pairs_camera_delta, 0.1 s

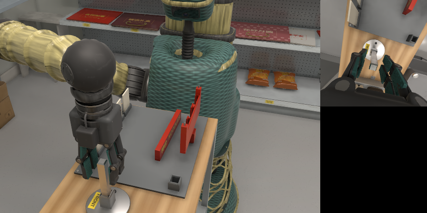R -116 124 660, 0 83 56, 96 16 -23, 45. Camera 588, 0 -83 -56

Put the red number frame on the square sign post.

position x=+0 y=-9 z=-6
